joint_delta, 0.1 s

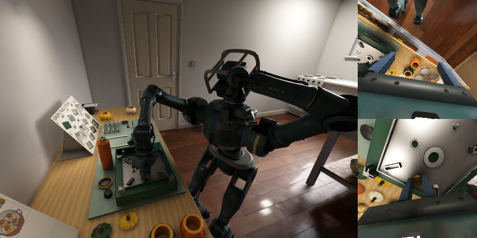R joints 119 14 -123 79 -56 74 119, 516 -67 98, 1 0 -100, -92 -40 -1, 24. L joints 155 42 -110 107 142 -102 62, 308 171 327, 0 0 -100, 0 100 0, 110. Torso joints 314. Base. Camera 777 419 618, -62 -67 -42, -74 67 2

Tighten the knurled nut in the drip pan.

R521485464500537479754476 B500500500
